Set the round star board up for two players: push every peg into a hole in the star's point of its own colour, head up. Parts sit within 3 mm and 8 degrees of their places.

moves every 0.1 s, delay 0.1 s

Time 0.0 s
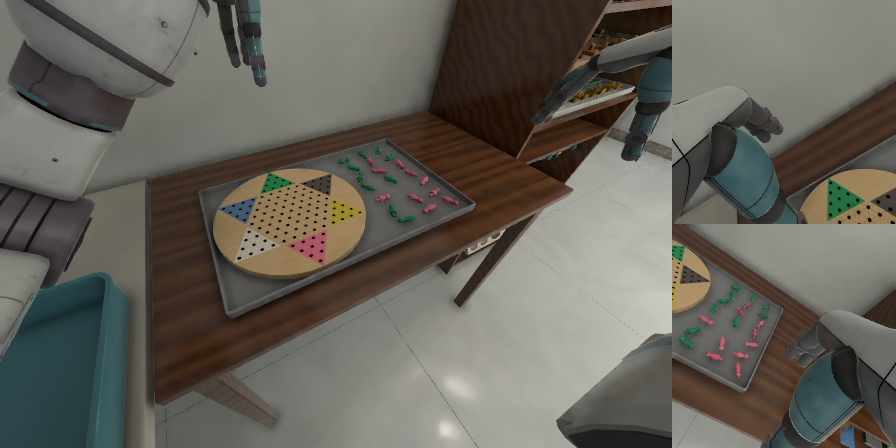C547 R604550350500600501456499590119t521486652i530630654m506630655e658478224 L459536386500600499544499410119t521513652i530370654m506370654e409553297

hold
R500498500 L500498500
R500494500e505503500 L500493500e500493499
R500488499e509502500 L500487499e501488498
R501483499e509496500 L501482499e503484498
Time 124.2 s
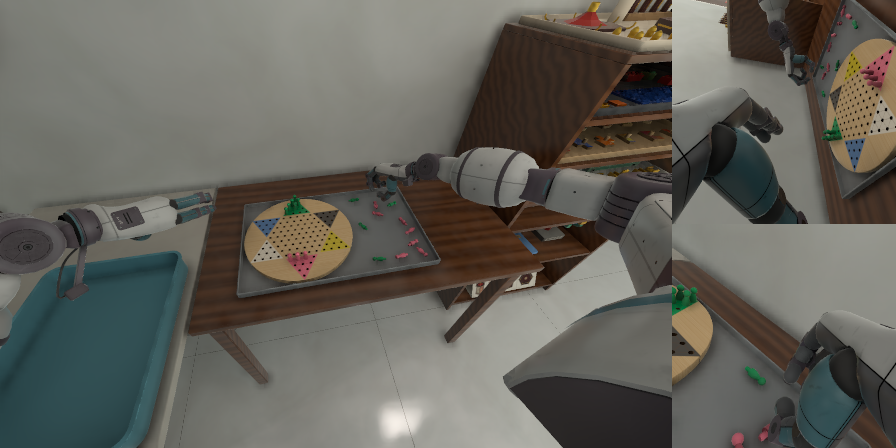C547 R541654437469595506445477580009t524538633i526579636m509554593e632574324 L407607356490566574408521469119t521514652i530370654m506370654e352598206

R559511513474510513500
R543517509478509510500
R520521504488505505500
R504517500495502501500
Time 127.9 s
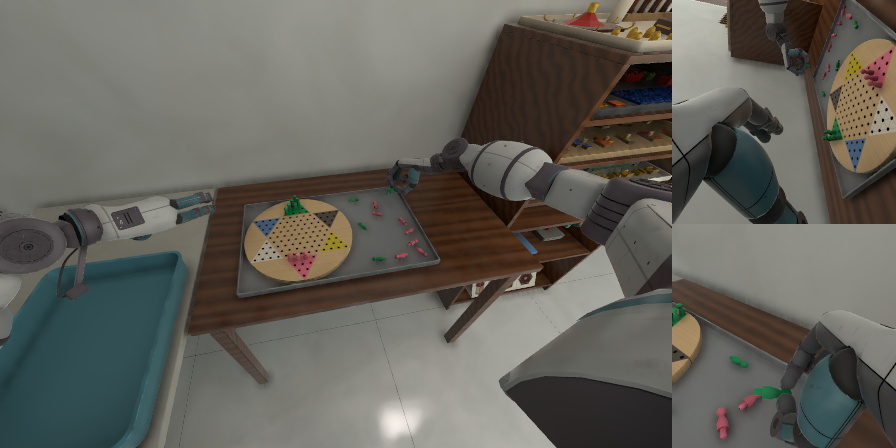C547 R554650439457588482444490583000t524542633i527569635m509554581e629577326 L406607356490566574407521469119t521514652i530370654m506370654e352598206

R447489494524466497500i501493496
R443496493525466498500t502509496i502492496m500502499e472517515
R442498492525467499500t502510496i502491495e469516515
R440498492525467500500e466518514
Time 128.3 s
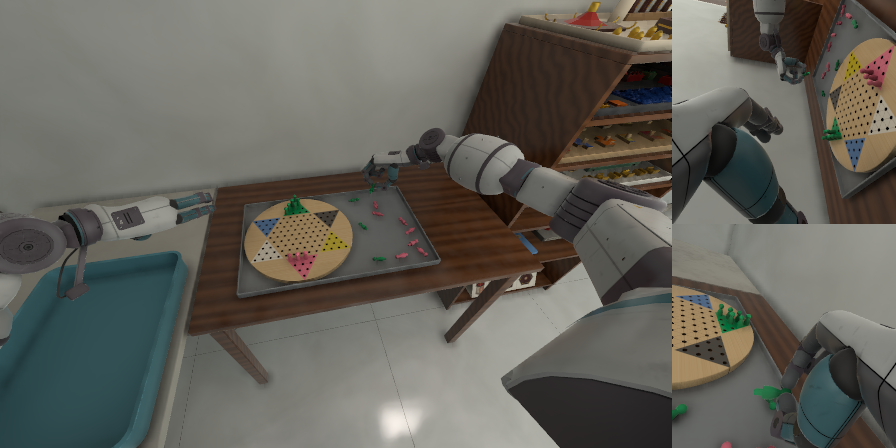C547 R532645437468595498412471539000t524543633i528569635m509556579e621582331 L407607356490566574408521469119t521514652i530370654m506370654e352598205

R440499491526468501500t502511496i501490495e465519514
R441500491527469503500e465519512
R442498492527469504500e462517512
R443500492526470505500e459516512
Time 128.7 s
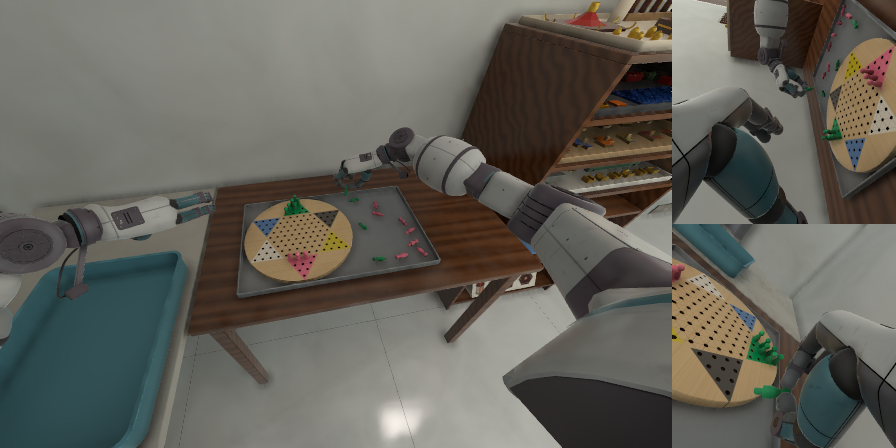C547 R506644434462591519408465481000t524543633i527570636m509556578e606590336 L407607356490566574408521469119t521514652i530370654m506370654e352598206

R443501491526470507500e457515511
R444501491527471509500e456514509
R447501492527471510500e455513508
R456503493527472511500e456510508
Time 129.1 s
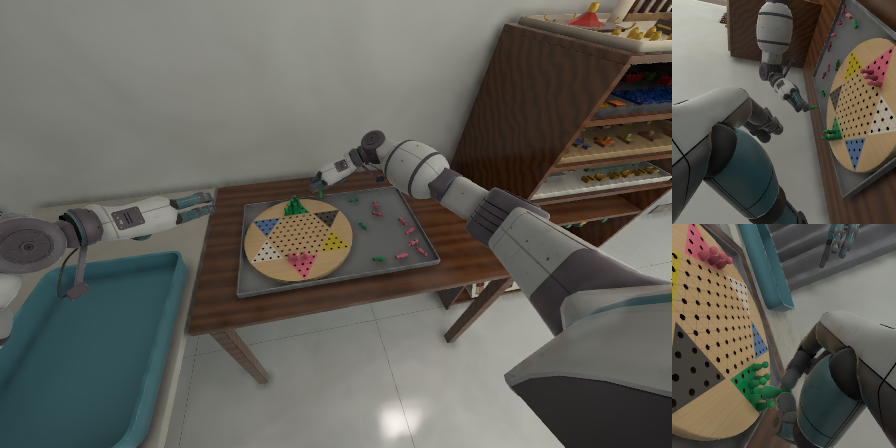C547 R481644431441574532431475432000t524543633i527570636m509556578e588596341 L407608356490566574408521468119t521514652i530370654m506370654e352598206

R465506494525474512500e460507506
R478507497519481509500
R490511498511489505500
R497507500505495502500
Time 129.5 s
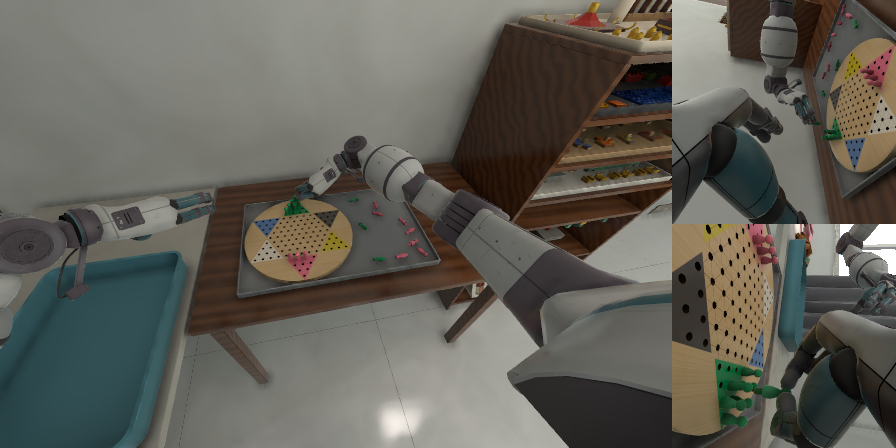C547 R467646429421554530461493408000t524543633i527570636m509556578e572600344 L407608356490566574408521468119t521514652i530370654m506370654e352598205

R499503500t502507497i502492496
Rt502504498i501495497
R501501500
hold
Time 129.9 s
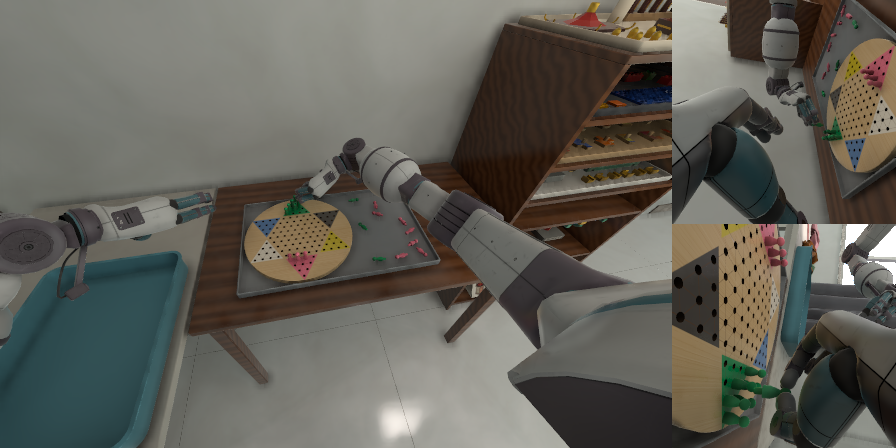C547 R466647429420552529463495407000t525543633i528570636m509556578e569600344 L407607356490566574408521469119t521514652i530370654m506370654e352598206

Ri501495498
hold
hold
R500509499498500501500
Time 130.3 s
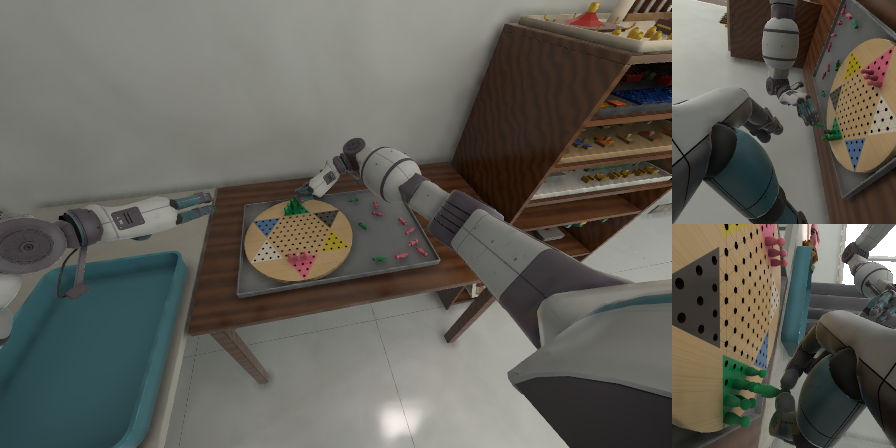C547 R466647429420553529463495407000t525542633i527569636m509556578e569600344 L407608356490566574408521469119t521514652i530370654m506370654e352598206

R499518499496500502500
R499520499
R499515501t500506498
R500510501t500505498
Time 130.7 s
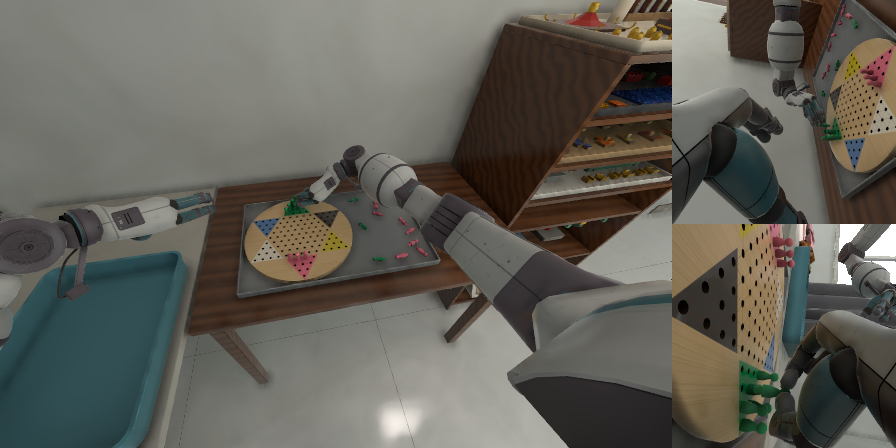C547 R466653429419552527463491407000t525542633i528569636m509556578e565602343 L407608356490566574408521469119t521514652i530370654m506370654e352598205

R500506499
R500502500
hold
hold
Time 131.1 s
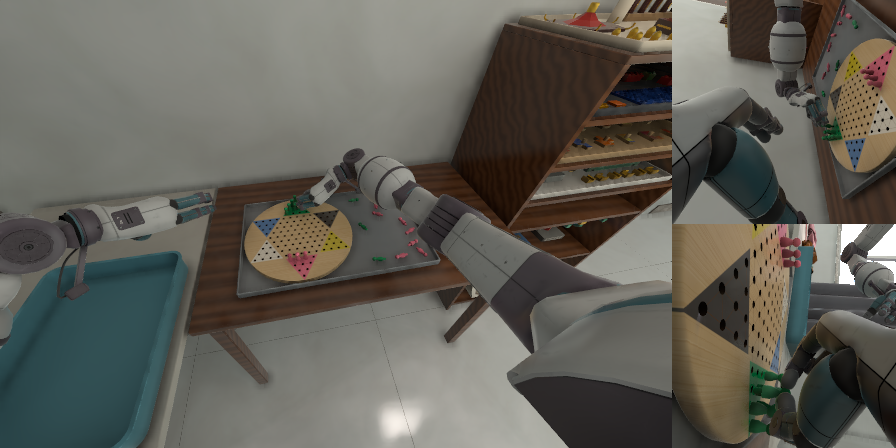C547 R466656429419552527463491407000t525543633i528570636m509556578e563603343 L407607356490566574408521469119t521514652i530370654m506370654e352598206

hold
R500500499
R500501499
R501502500
R500503500
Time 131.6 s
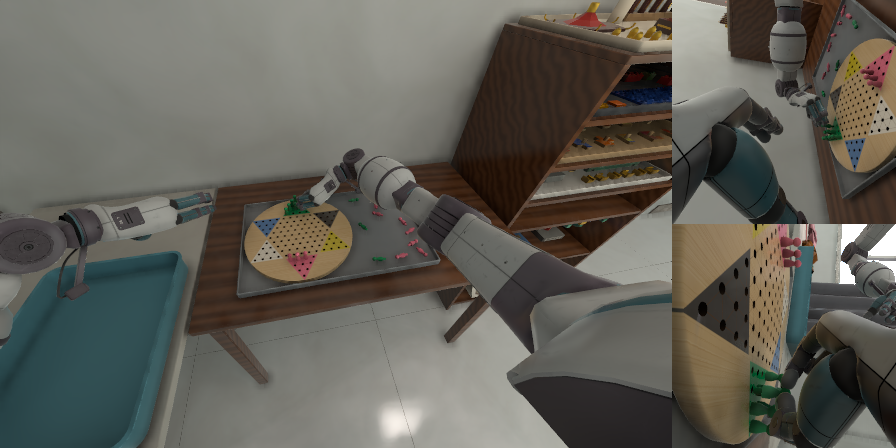C547 R466656429419552527463491407000t525543633i528570636m509556578e563603343 L407607356490566574408521469119t521514652i530370654m506370654e352598206

R500503500
hold
R500501500
hold
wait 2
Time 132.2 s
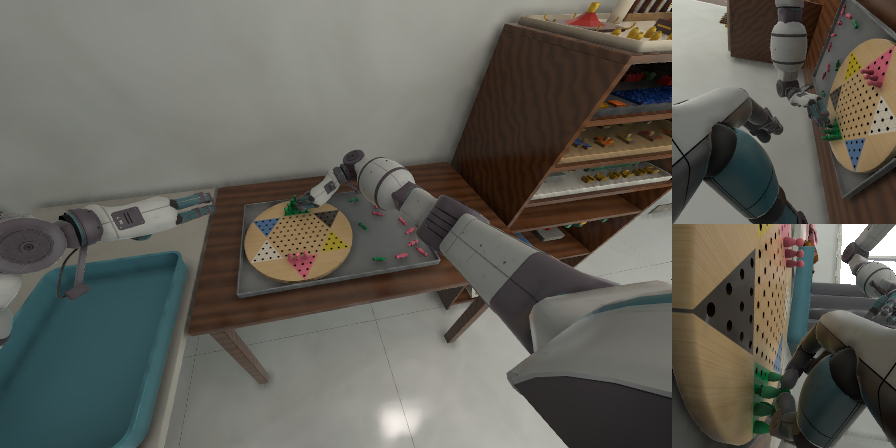C547 R466657429419552527463491407000t525543633i528570636m509556578e563603343 L407608356490566574408521469119t521514652i530370654m506370654e352598206

R500501500
R500504500
R500505500
R500505500
R500503500
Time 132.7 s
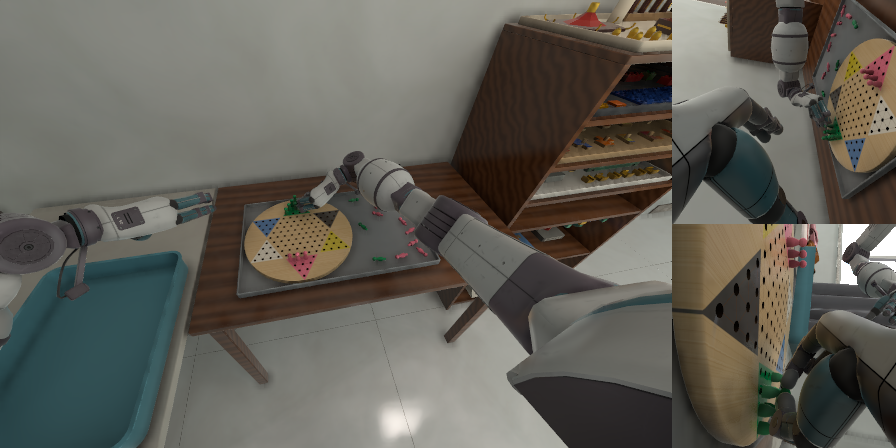C547 R466659429419552527463491407000t525543633i528570636m509556578e562603343 L407608356490566574408521469119t521514652i530370654m506370654e352598206

R500502500
hold
hold
Rt500502499i500497499
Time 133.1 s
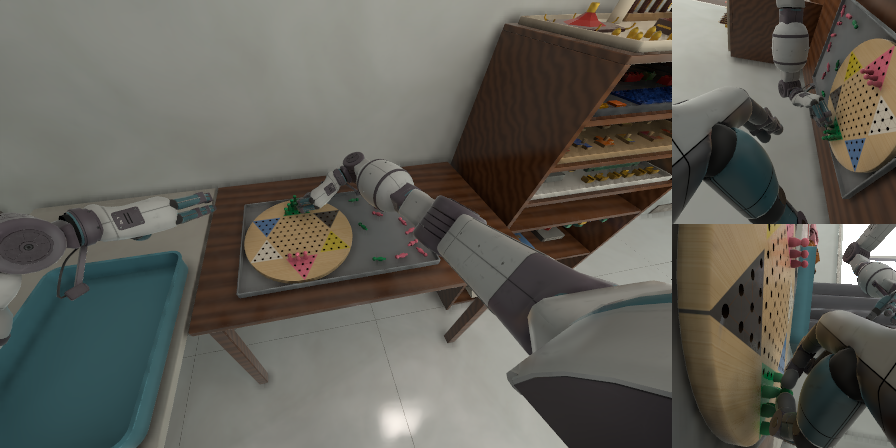C547 R466660429419552527463491407000t525543633i528570636m509556578e561603343 L407607356490566574408521469119t521514652i530370654m506370654e352598206

R500501500t501500500i500499500
Rt500499500i500501500
Rt500499500
Rt500499500i500502500
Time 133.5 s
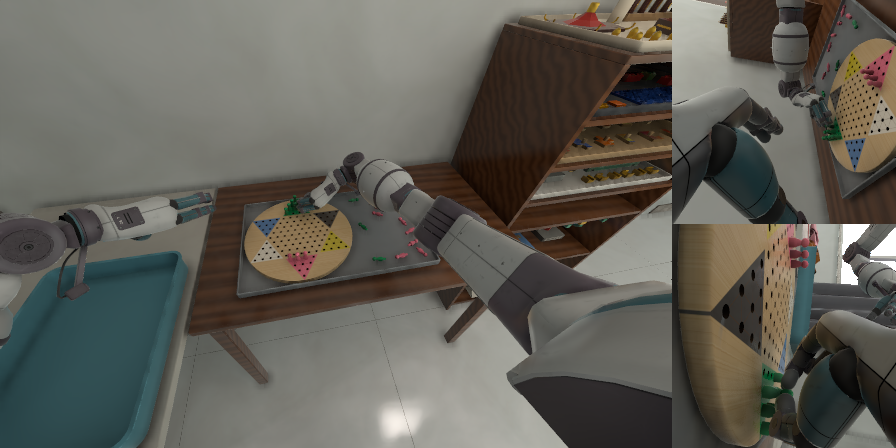C547 R466660429419552527463491407001t525542633i527570636m509556578e561603343 L407607356490566574408521469119t521514652i530370654m506370654e352598206

Rt500498500i500503500m500500501
Rt500495500i499507500m500499506
Rt500495500i499507499m500500507
Rt500497500m500500507
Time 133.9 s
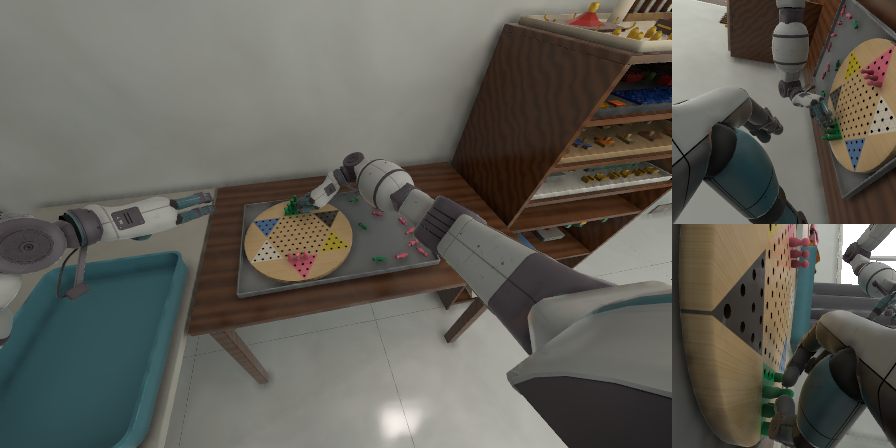C547 R466660429419552527463491407007t525538633i527575636m509555582e561603343 L407608356490566574408521469119t521514652i530370654m506370654e352598206

Rt499500500m500500507
Rm500499506
R500499500m500499505
Rm500499503
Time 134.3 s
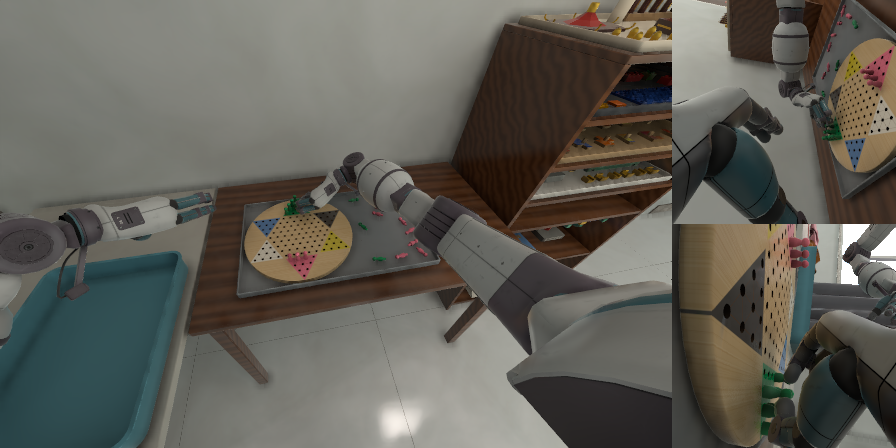C547 R466660429419552527463491407010t524537633i526579635m509555590e561603343 L407607356490566574408521469119t521514652i530370654m506370654e352598206

R500499500
R503495500
R508488499
R520483501495505495500e530494500
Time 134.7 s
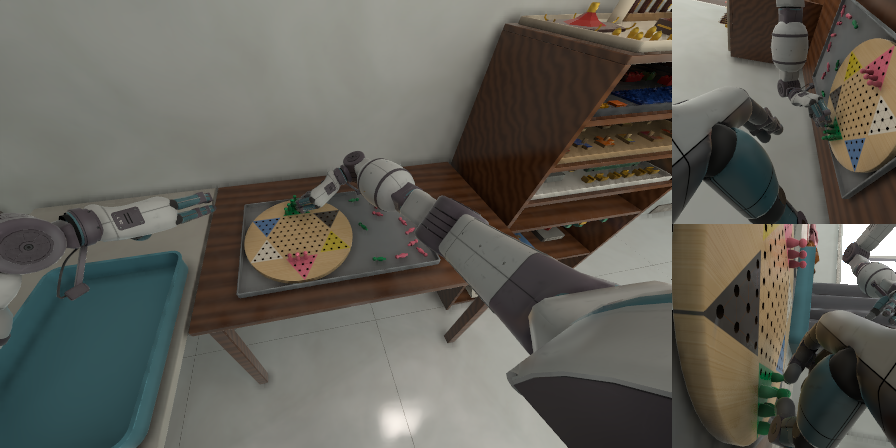C547 R467658429419552527463491408009t524537633i526579635m509554593e562603343 L407608356490566574408521469119t521514652i530370654m506370654e352598205

R537483505488512487500e542487501
R549486510484516482500e543482502
R554493512483518482500e537481502
R555499513483518483500e531482501
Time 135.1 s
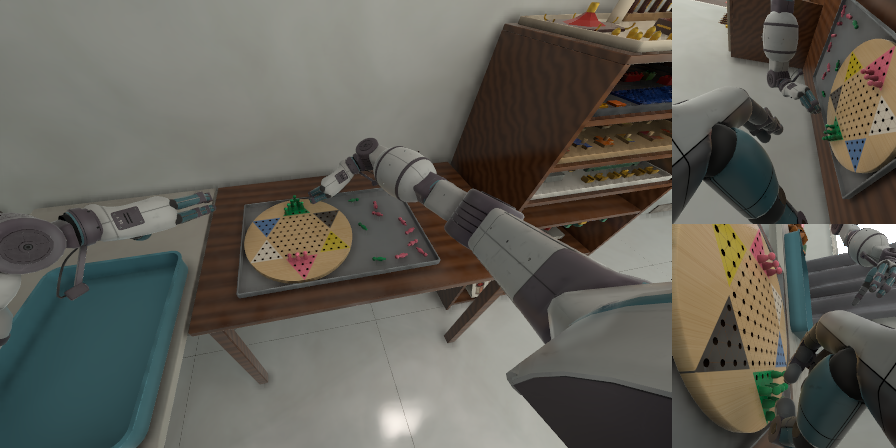C547 R484652432437572530444485418009t524537633i526579635m509554593e578599343 L407607356490566574407521469119t521514652i530370654m506370654e352598206

R555499514483519484500e527481501
R556500513484519485500e524482501
R556499513485520485500e523483500
R556501511485520486500e520483500
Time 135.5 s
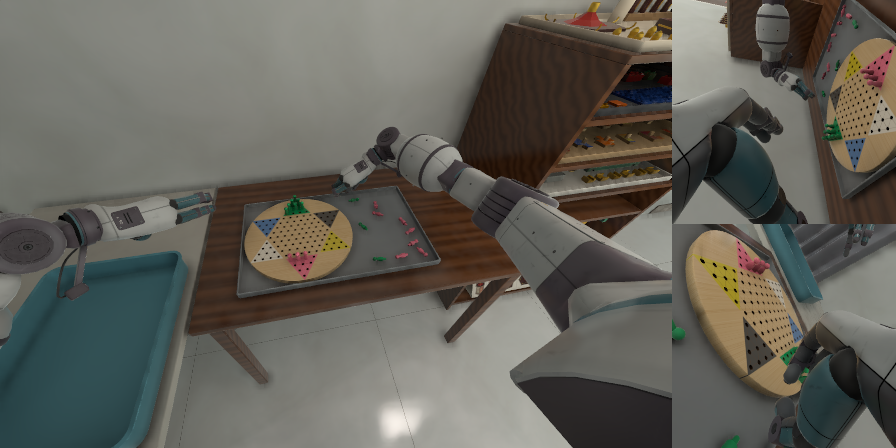C547 R509653437464590524420483442009t524537633i526579635m509554593e590591343 L407607356490566574408521469119t521514652i530370654m506370654e352598205

R556501511486521486500
R554503511486523486500
R550511510484526485500
R537516508487523487500
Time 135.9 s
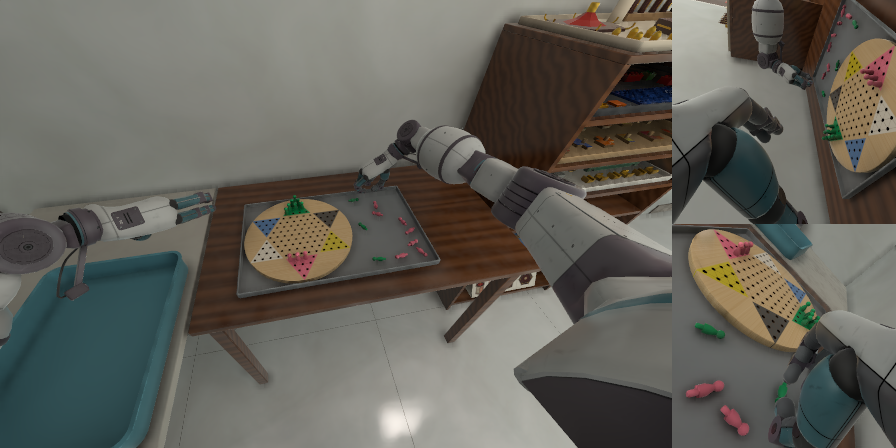C547 R531654440486598513405490470009t524537633i526579635m509554593e598584343 L407607356490566574407521469119t521514652i530370654m506370654e352598206

R518519505493513492500
R505517501497505497500
R500509500
hold
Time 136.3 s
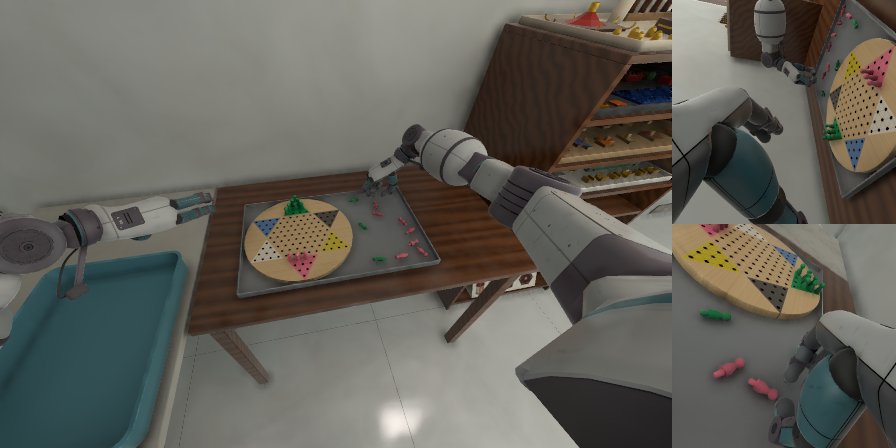C547 R542662442499600500400499493009t524537633i526579635m509554593e597584343 L407607356490566574408521469119t521514652i530370654m506370654e352598205

hold
R499500499
R497505494
R493512484501499499500
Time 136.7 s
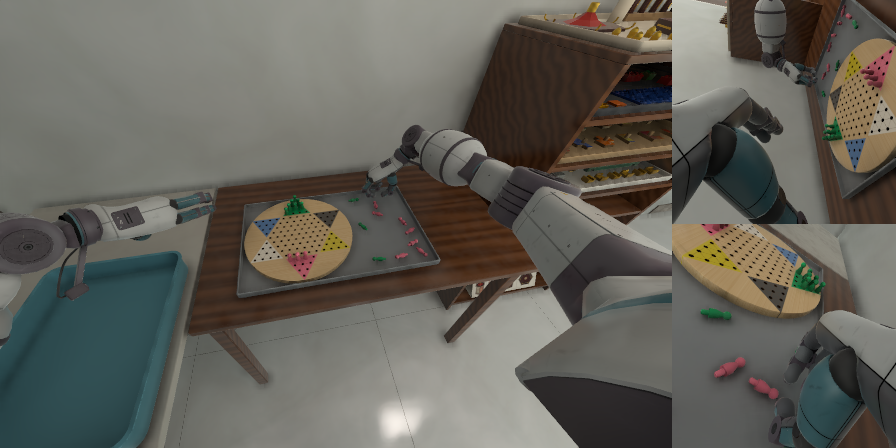C547 R542662441499600501400499493009t524537633i526579635m509554593e597584344 L407607356490566574408521469119t521514652i530370654m506370654e352598206

R493517482e516505491
R497515489e506503496
R499512497
R499509501
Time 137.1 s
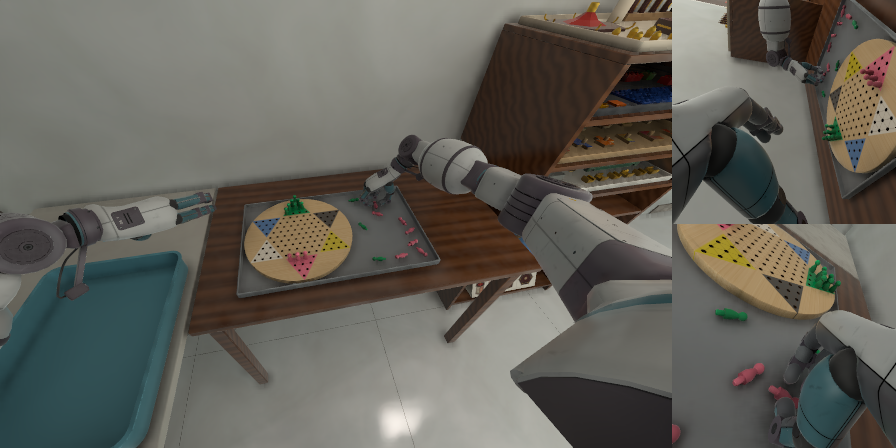C547 R540669436500600502400501492009t524537633i526579635m509554593e601587341 L406607356490566574407521469119t521514652i530370654m506370654e352598206

R500508501
R500503501
R501501500
hold
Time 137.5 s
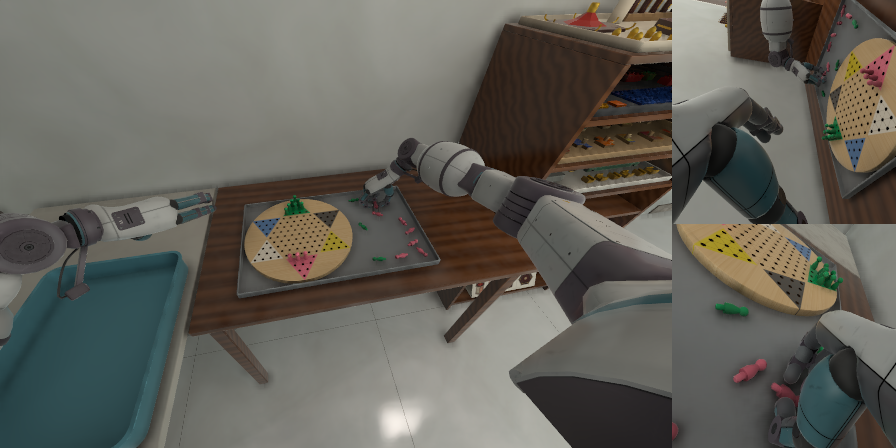C547 R540671436500600501400500492009t524537633i526579635m509554593e599588341 L407608356490566574408521469119t521514652i530370654m506370654e352598206

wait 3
Rt501502500i500499500
R502501501t500505500i500496500
hold
Rt500504500i500496501
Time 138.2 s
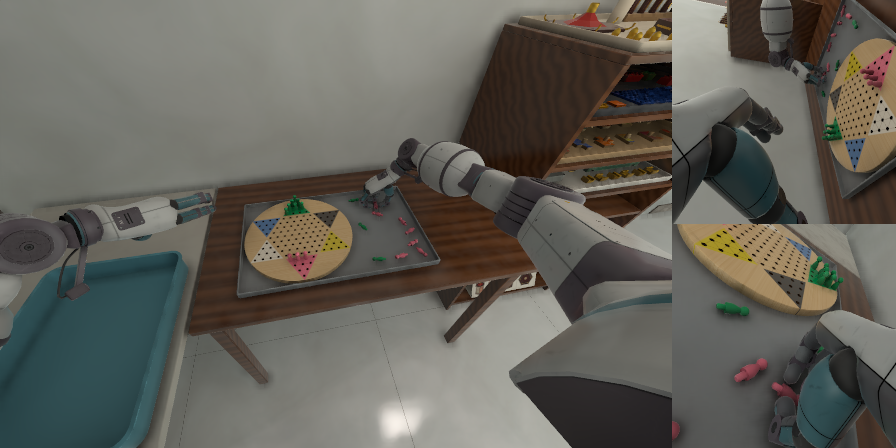C547 R540671436500600501400500492008t524538633i526578635m509554593e599588341 L407608356490566574408521469119t521514652i530370654m506370654e352598206

Rt500503500i500496501
R500500500t500498499i500501500
Rt501502498i501497498m500500499
Rt501506496i501494496m500499496
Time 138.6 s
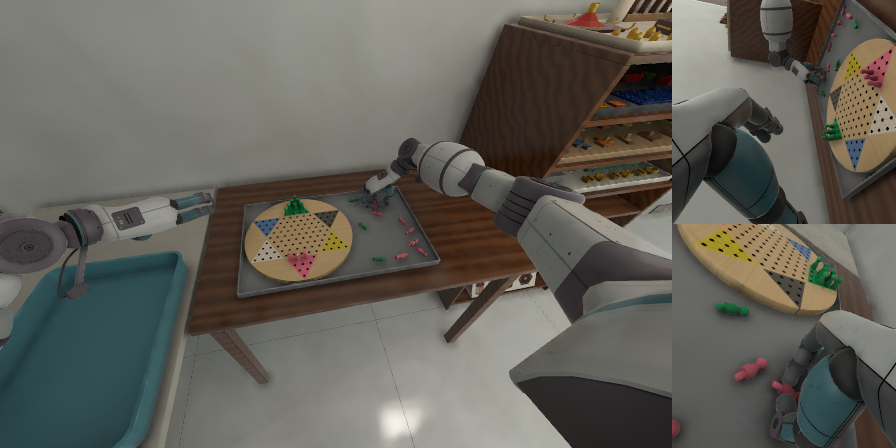C547 R540671437500600501400500492002t524542634i527574636m509554593e599588341 L407608356490566574408521469119t521514652i530370654m506370654e352598206

Rt501509496i501491496
Ri501493497m500500496
Rt501508497i501492497m500500496
R500498500m500500496
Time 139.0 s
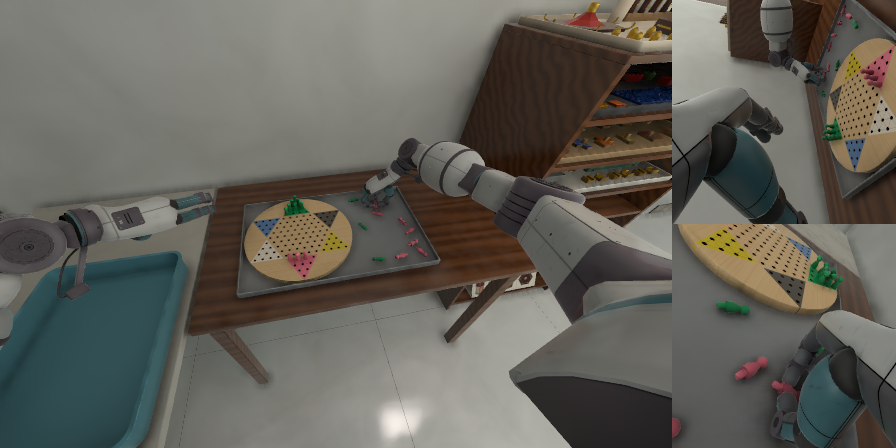C547 R540671436500600501400500492000t524543632i527572634m509553589e599588341 L407608356490566574408521469119t521514652i530370654m506370654e352598206

R499490499500501500500t502508497i502491496m500500496
R497481498500506500500t502509497m500500496
R492481496500519500500
R489486493500531500500m500500496
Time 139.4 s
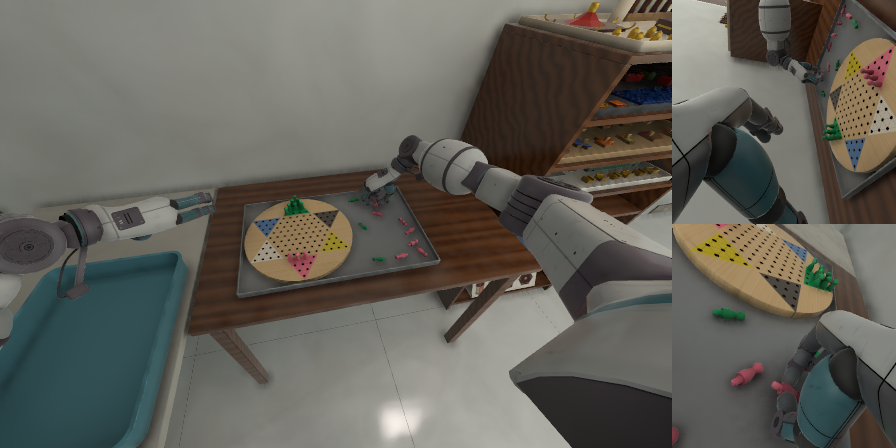C547 R540667436500600502400501496000t524544632i527572635m509554583e603586340 L407608356490566574408521469119t521514652i530370654m506370654e352598205

R487492492500534501500e537488483
R487496492501532501500e529486488
R486500492501529501500m500502499e521488491
R486501493501527501500e515493492
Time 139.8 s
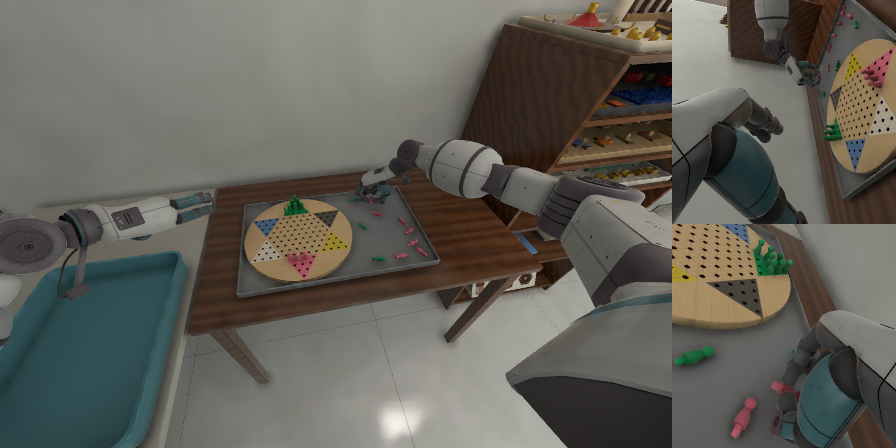C547 R534663433502600501409501541000t524544632i528572635m509554580e617581334 L406607356490566574407521469119t521514652i530370654m506370654e352598206

R487501493500526501500e510502492
R488501492500526501500e507507492
R487501492501527501500e503511493
R486500492501529500500e498514495
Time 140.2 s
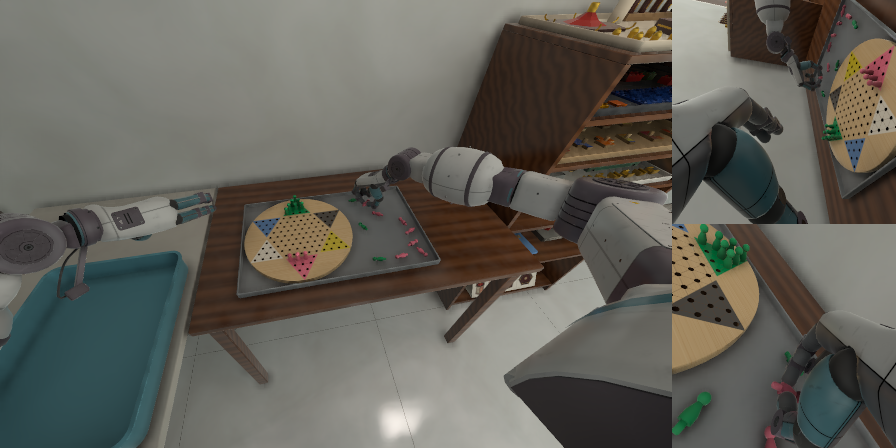C547 R529663430501600500432501573000t524544632i528572635m509556579e621581331 L407608356490566574408521469119t521514652i530370654m506370654e352598205

R486503492500531500500e492522496
R486507493500535500500e485527497
R490513494501532499500
R493518497501521499500
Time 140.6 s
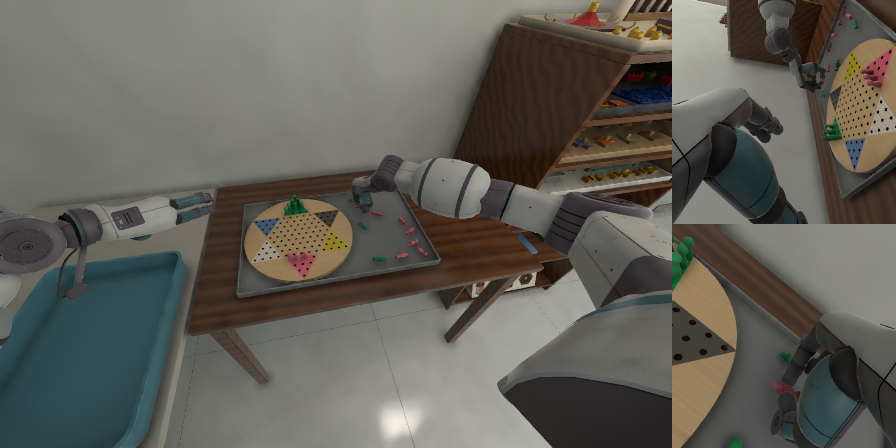C547 R524663427499600499465500594000t524544632i528572635m509556579e618589329 L407607356490566574408521469119t521514652i530370654m506370654e352598206

R498520498500511498500
R500513500
R500506500
hold
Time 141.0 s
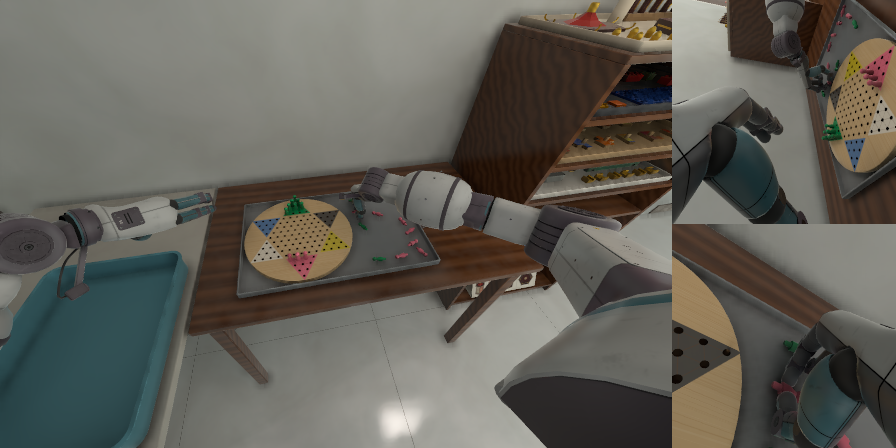C547 R522670426499600500492500600000t524544632i528572635m509556579e613596329 L407608356490566574408521469119t521514652i530370654m506370654e352598205

hold
hold
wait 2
R500500500t502507497i501493497
Rt500503499i500497499
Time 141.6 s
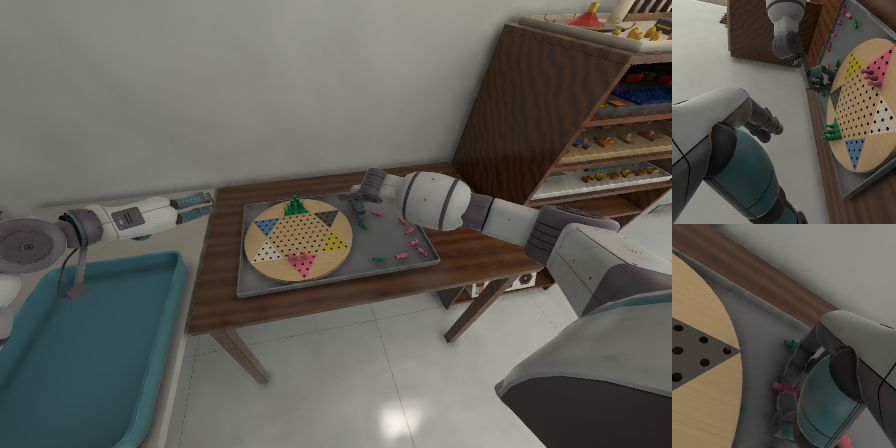C547 R522671426500600500492500600000t524544632i528572635m509556579e613596329 L407608356490566574408521469119t521514652i530370654m506370654e352598206

R500499500t500499500i500501500
R500499500500500501500
R501499500500499504500t500499500
R504500500499499509500t500499500i500501500
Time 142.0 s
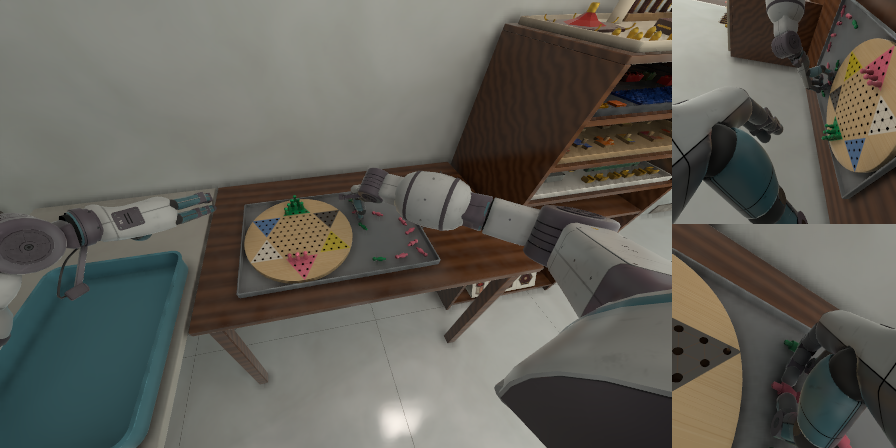C547 R522671426500600500492500600002t524542632i527574635m509556579e613596329 L407608356490566574408521469119t521514652i530370654m506370654e352598206

R507500501498498516500t500497500i500502500
R509499502497496521500t500495500i499504500
R509500502497496524500t500496500m500500501
R509501502497496524500t500498500i499503500m500499507e520491489
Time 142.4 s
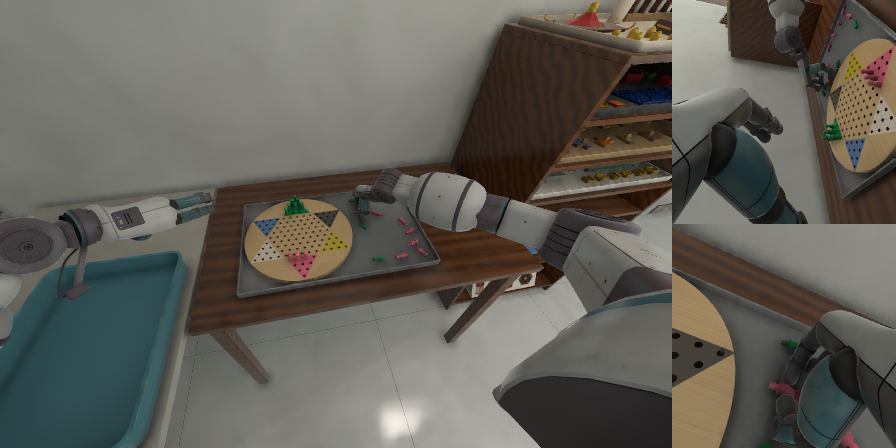C547 R523671426480598497488501599006t524540632i527576635m509556579e620594325 L407608356490566574408521469119t521514652i530370654m506370654e352598206

R508503502498497521500m500498509e515492492
R507503503498498518500m500499509
R505503502499499513500t501500501m500500507
R503503501499500508500t500500501
